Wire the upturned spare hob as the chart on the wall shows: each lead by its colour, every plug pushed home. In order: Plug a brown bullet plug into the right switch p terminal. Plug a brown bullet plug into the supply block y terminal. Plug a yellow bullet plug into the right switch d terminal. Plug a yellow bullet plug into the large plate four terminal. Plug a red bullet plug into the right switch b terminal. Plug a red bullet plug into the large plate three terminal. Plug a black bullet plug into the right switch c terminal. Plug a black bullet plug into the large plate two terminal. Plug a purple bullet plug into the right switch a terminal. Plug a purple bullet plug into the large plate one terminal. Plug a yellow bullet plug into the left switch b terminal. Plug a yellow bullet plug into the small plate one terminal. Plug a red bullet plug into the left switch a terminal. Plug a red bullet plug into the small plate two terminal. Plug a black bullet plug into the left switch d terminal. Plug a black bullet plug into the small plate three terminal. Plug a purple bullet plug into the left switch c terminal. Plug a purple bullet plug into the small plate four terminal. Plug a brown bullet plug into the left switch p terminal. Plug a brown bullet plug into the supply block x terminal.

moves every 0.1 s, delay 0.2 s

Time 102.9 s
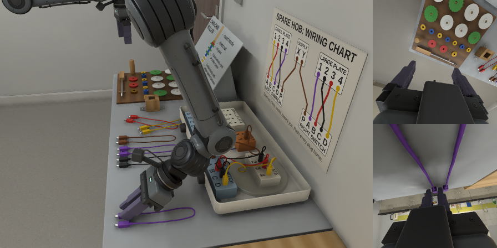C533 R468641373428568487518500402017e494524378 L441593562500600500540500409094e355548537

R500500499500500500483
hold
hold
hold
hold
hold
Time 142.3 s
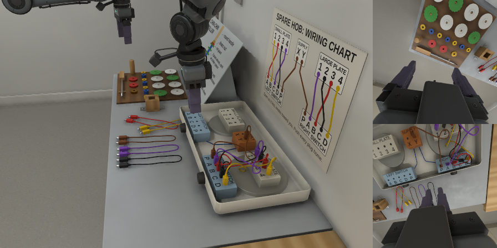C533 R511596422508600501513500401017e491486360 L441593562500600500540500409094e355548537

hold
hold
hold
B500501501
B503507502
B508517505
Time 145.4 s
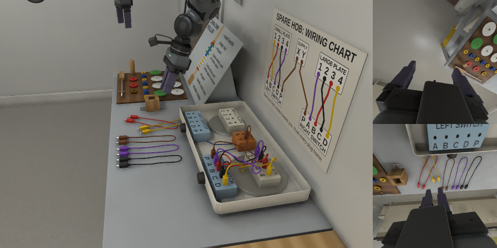C533 R487608474466593488533500406017e500496427 L430593621500600500549500413094e347548588

R485534492494498516500e506543530
R492531496495498513500e510536533
R497526498496498510500e510528531
R500520499497499505500e508517523
R501515500e506508514
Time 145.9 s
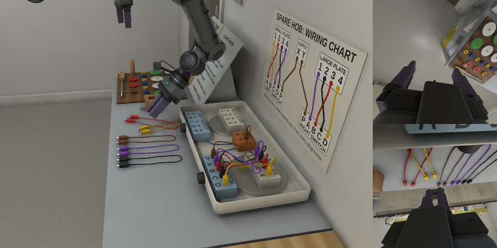C533 R475628467436573476536501407017e502519441 L430593621500600500549500413094e347548588

R501509499e503503506
hold
hold
hold
hold
R495505497500496500500
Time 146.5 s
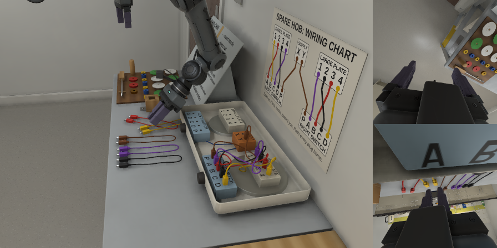C533 R476634466434570474537500407017e505525448 L430593621500600500549500413094e347548588

R491510495500493500500
R490513496500495499500
R492513496500497499500
R495511496
R497508499
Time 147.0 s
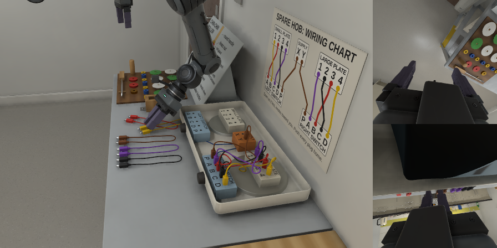C533 R472638465437571469544500410017e504527449 L430593621500600500549500413094e347548588

R499504500
hold
hold
R500500500500500500483
hold
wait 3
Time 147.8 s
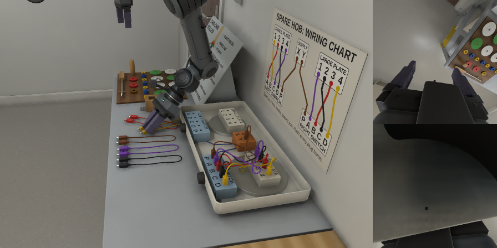C533 R471641464437571469544500410017e503529451 L430593621500600500549500413094e347548588

hold
hold
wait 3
R501493501503501495500
R503486501506502489500
R505484500508503484500
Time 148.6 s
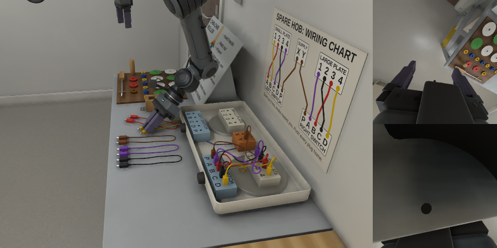C533 R471641464438572469544500410011e503529451 L430593621500600500549500413094e347548588

R505485503509504481500
R506485504509504479500
R508484503510504478500
R510484503510504478500
R512485503509504478500
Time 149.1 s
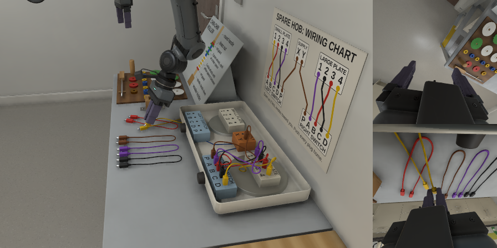C533 R474632465465592485539500408011e499511432 L430593621500600500549500413094e347549587

R516486504509504478500
R519488504509504478500
R521491503508504477500
R522493503507504477500
R524494502507504477500
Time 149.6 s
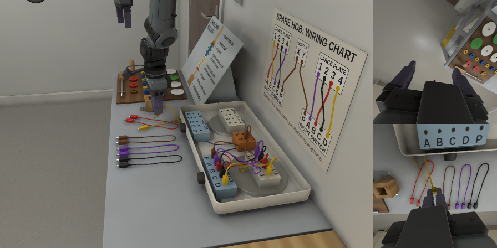C533 R482624467504600502531501405011e495493422 L430593621500600500549500413094e347548587

R525495502506504476500
R524496501506504476500
R524497501506504476500
R524497500505503475500
R523498499504502477500e487538509
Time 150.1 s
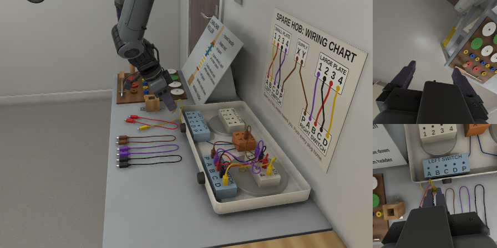C533 R495621469546588512523501403011e490498421 L430593621500600500549500413094e347548588

R524501499502501485500
R527505501501500492500
R522508502
R515508502
R508505501
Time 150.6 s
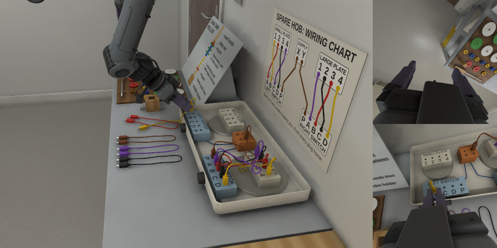C533 R509622469569571515521500402011e486512425 L430593621500600500549500413094e347549588

hold
hold
hold
hold
hold
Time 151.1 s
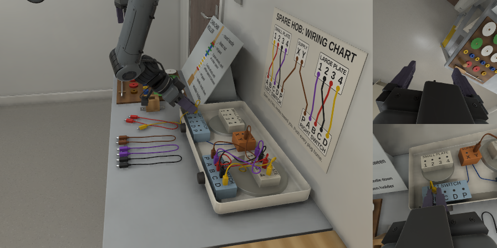C533 R512623469569571515521500402011e487512425 L430593621500600500549500413094e347549588

hold
R500503500
R500505500
R500505500
R500505500
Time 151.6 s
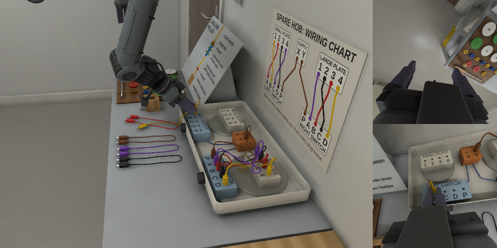C533 R512624469569571515521500402011e487513425 L430593621500600500549500413094e347549588

R500505500
R500505500
R500506500
R500507500
R500508500
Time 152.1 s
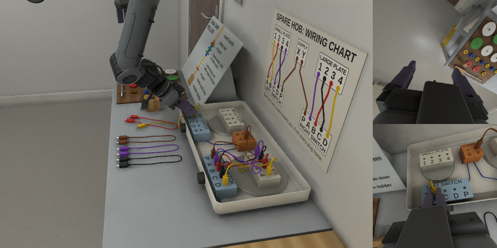C533 R512626469569570515521500402011e486515426 L430593621500600500549500413094e347548588

R501509500
R501508500
hold
hold
R501503500
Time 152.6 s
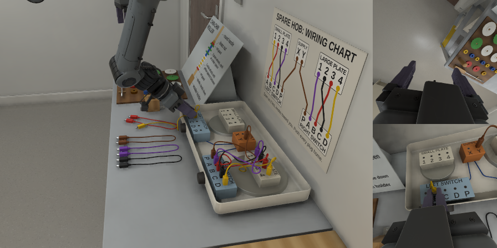C533 R512628469570570515521500402011e485516427 L430593621500600500549500413094e347548588

R501501500499500501510
R501501500500500501506
hold
hold
hold
hold
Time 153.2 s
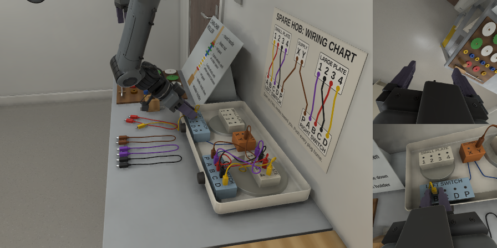C533 R512628469569570515521500402021e486516427 L430593621500600500549500413094e347549588

hold
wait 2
R493491499
R485483498499501502500
R476482498497503512500
R471484502496505522500
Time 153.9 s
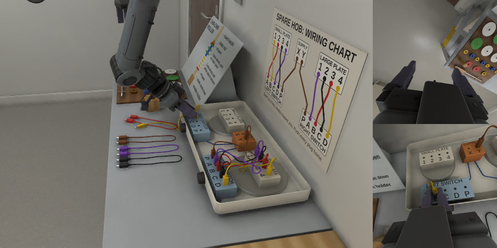C533 R511626469569570515521501402017e486515426 L430593621500600500549500413094e347549588

R471487506496505526500
R470492510497505526500
R471494512497505524500
R472496512497505523500
R474497512498505523500
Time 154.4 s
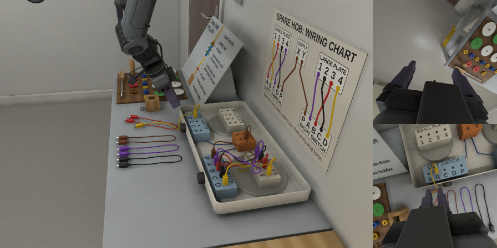C533 R496619471540592506513501401017e492496422 L430593621500600500549500413094e347549587

R473497512499505524500
R471497513499505526500
R469499515498506528500
R467503517499506530500
R467508518500507532500
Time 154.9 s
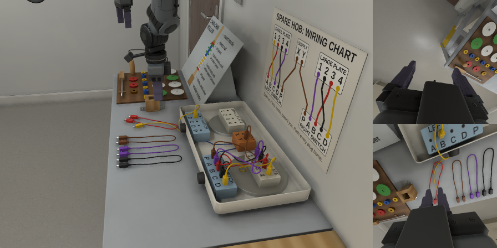C533 R480617478497600501503501400017e496493423 L430593621500600500549500413094e347549588

R472517515500507533500e510539523
R478524512501507532500
R486526508502506528500
R492525504503505522500
R497522502502503513500
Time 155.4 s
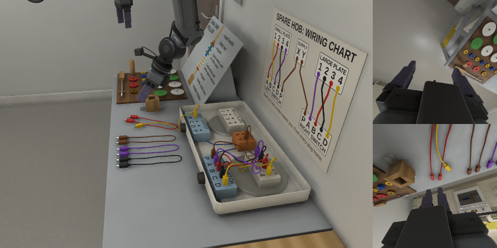C533 R464624486443582505491500400017e500511433 L430593621500600500549500413094e347548588

R499517501
R500509500
hold
hold
hold
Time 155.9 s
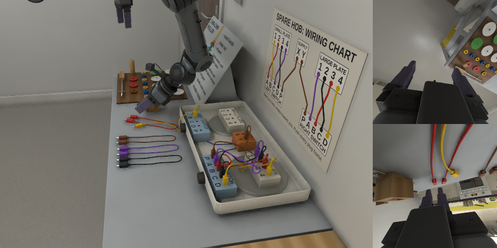C533 R462634488427567510486500401017e500524443 L430593621500600500549500413094e347548588

R495505501500501499500
R490511501
R488513501500501500500
R492513502
R494510501
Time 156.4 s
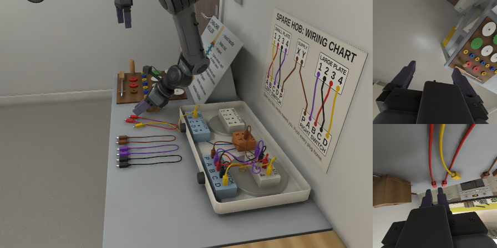C533 R459637488428568511485500401017e499525443 L430593621500600500549500413094e347548587

R496507501
R499504500
hold
hold
R500500500500500500483
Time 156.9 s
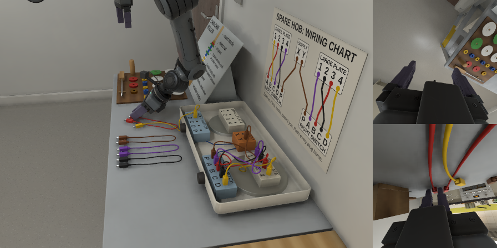C533 R457641488428568511485500401017e498529445 L430593621500600500549500413094e347548588

hold
hold
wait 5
R499490498
R499479494
R499473486499502500500
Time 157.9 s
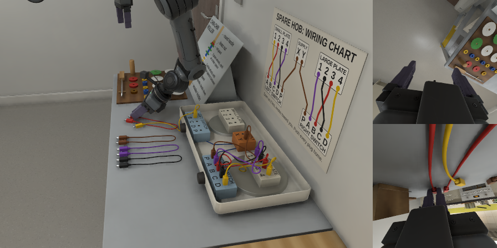C533 R457641488428568511485500401011e498529445 L430593621500600500549500413094e347548587

R499472479500504500500
R499477469500508500500
R501485462500511500500
R505493459500512500500
R509499459500512500500
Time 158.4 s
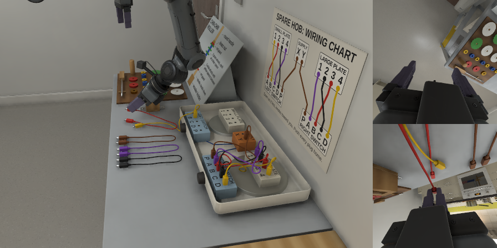C533 R456628479429569516478499402011e497515433 L430593621500600500549500413094e347548587

R512504461500511500500
R514508465500510500500
R514508471500508499500
R512508476500506499500
R510507481
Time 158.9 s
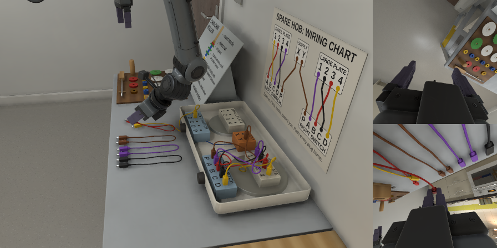C533 R462628457434569531458499409011e494505426 L430593621500600500549500413094e347548587

R506505486
R503502492
hold
hold
hold
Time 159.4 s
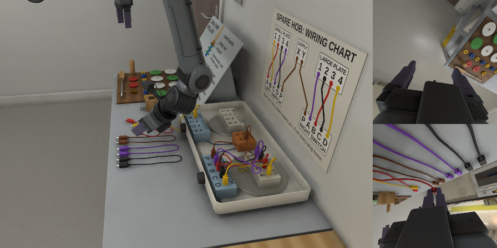C533 R466631448436569534453500412011e493507426 L430593621500600500549500413094e347548587

R501500500
R498501503
R493502510500499501500
R488503517500498501500e503503503
R484504524500497500500
R483506526500497500500
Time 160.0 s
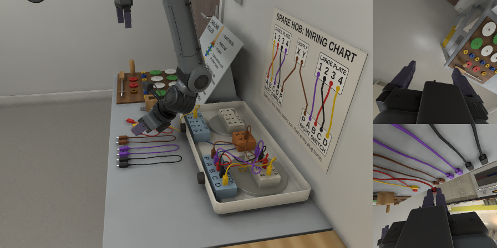C533 R465631449436569534453500412011e493508427 L430593621500600500549500413094e347548587

R483509524500497500500
R487512519500497500500
R492515513500497500500
R497515507500498500500
R499512504
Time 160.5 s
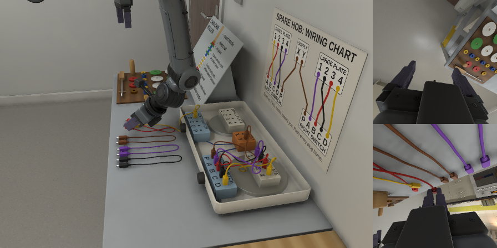C533 R456636462434569530459499409011e493513429 L430593621500600500549500413094e347548588

R499507502500499500510
R499503501500500500506
R500501500500500500500
hold
hold
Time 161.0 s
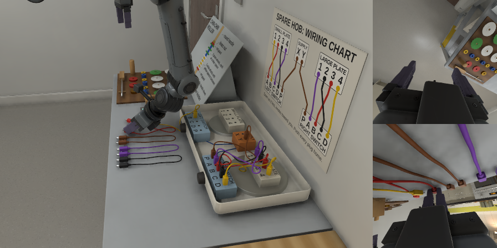C533 R455641464433568529460500408011e493518432 L430593621500600500549500413094e347548588

hold
hold
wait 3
R500500499
hold
hold
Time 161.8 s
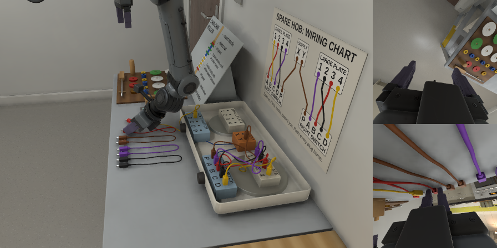C533 R455641464433568528461500408017e493518432 L430593621500600500549500413094e347548587

hold
R501491500500494500500
R502483501500487500500
R508481508500481500500
R512482515500477501500
R516484520500475501500
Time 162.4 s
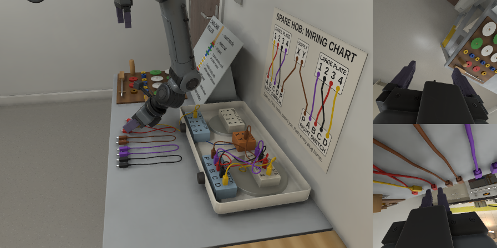C533 R456637464431569522470500405017e495516432 L430593621500600500549500413094e347548587

R518488520500475500500
R517495518500477500500
R514502515500481501500
R508508509500488501500
R502511503500494500500
